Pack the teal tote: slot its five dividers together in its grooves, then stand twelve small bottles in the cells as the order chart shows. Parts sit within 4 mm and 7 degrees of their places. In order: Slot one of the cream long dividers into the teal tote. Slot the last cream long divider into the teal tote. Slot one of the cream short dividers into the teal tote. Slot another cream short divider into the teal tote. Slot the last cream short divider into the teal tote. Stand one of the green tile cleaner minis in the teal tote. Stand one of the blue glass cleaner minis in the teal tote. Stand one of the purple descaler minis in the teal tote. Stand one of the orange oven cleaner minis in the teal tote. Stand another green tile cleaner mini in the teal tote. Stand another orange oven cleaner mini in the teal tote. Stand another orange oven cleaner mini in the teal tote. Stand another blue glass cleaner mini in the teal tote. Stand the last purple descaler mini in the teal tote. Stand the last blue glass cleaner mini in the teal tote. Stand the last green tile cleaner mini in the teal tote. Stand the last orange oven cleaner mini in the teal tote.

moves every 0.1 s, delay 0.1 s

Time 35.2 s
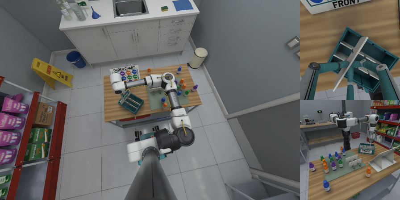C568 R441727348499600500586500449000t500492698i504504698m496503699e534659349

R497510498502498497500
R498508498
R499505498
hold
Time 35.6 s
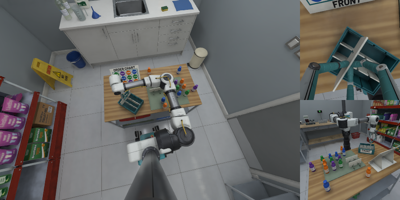C568 R441730348502600502587499450000t500492698i504504698m496503699e531660348

hold
hold
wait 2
R499499499500500499500
hold
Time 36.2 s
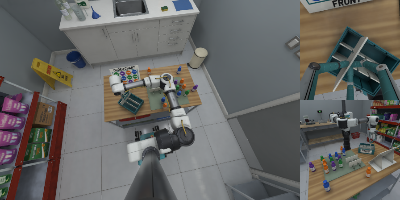C568 R441731348502600502587499450000t500492698i504504698m496503699e531660348

hold
hold
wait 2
R499499499500500499500
hold
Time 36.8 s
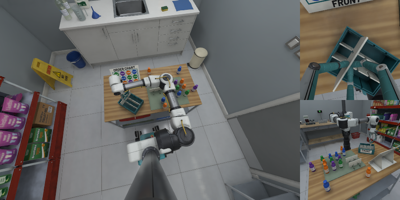C568 R441731348503600502587498450000t500492698i504504698m496503699e531660348

hold
hold
R499501498
R499502498
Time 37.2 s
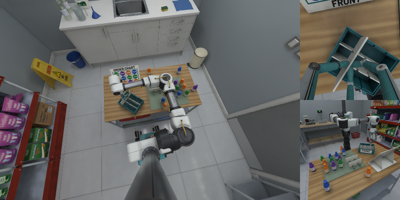C568 R441731348504600502587497450000t500492698i504504698m496503699e530660348

R499503498
R499503499
hold
hold
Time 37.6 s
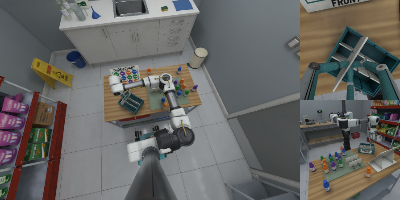C568 R441732348504600502587497450000t500492698i504504698m496503699e530661348

hold
hold
R500505498500500501500
R501511498501500501500
R501520499
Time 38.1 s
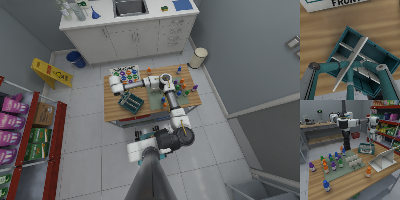C568 R441733348503600501587498450000t500492698i504504698m496503699e530661348

R500524499e502512499
R499527499e501512499
R499526499
R500523499
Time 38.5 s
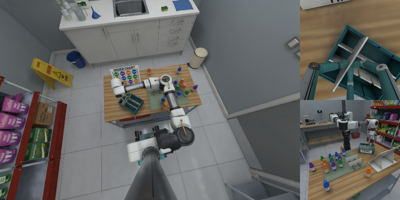C568 R441742348503600502587498450000t500492698i504504698m496503699e531666348

R500519499
R499514499
R499511499
hold
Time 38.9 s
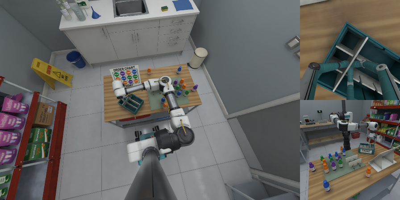C568 R441748348503600502587498450000t500492698i504504699m496503699e531668347

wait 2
R499501499t500514495i484490492m516489492
Rt500505499i494496498m505496498
Rt500499500i501500500m499500500
Rt500499500i501500500m499500500
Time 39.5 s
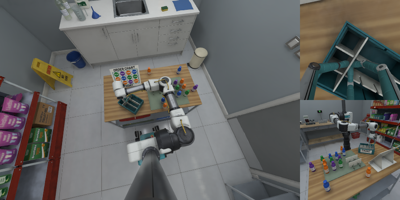C568 R441748348503600502587499450001t500492699i504504699m496504699e530669348

Rt500498500i502500500m499501500
R500497499t500498500i502500500m498501500
R500485498t500494500i506503500m493503500
R503471500t500491500i509504500m487505500
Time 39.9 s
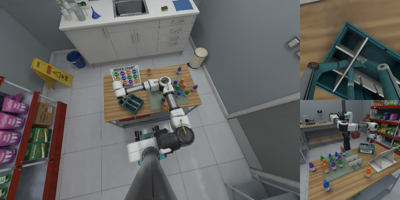C568 R441748348503600502587498450006t500489699i507506699m495505699e531669347

R517463506500504500500t500493500
R535463513500508500500m495502500
R552474521500514501500t500500501
R562485525500519501500e564493504
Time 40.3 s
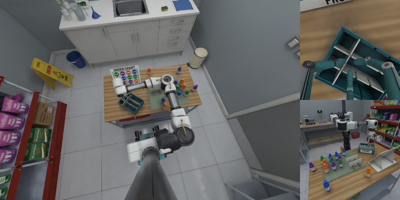C568 R448738351503600502584499446025t500481699i515510699m483510699e540663350

R567494527499522501500i501500500e566495501
R568497527499523501500
R569499527499524500500
R569500527500524500500
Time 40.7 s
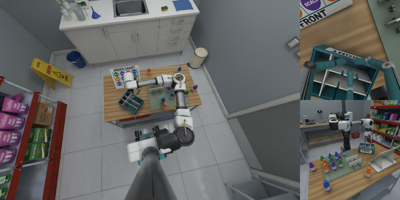C568 R468735360501600501569500428025t500481700i516510699m484509699e562662349

R569501527500524500500
R569502527500524500500
R569503527500524500500
R569504527500524500500e554499479
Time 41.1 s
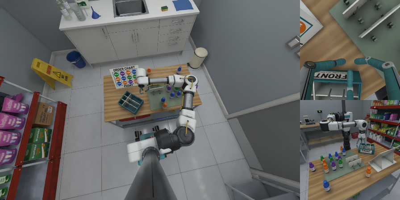C568 R490736369501600501547500412025t500481700i516510699m484509699e581663345

R567506526500522500500
R563508525500519500500
R550511519500513500500
R536512514500508500500
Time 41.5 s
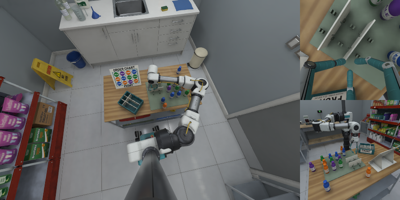C568 R511738378500600500525500403025t500481700i516510699m484509699e596663338

R520509507
hold
hold
hold
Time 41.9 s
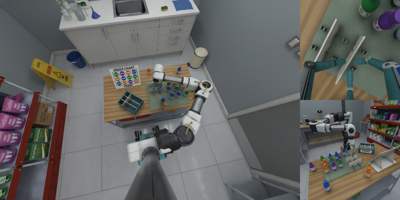C568 R518742381500600500520500402025t500481700i516510699m484509699e598664336

hold
hold
R499509499t500506500i496498501m503498501
R499518499
R499519499t500506500i496497500m504498500
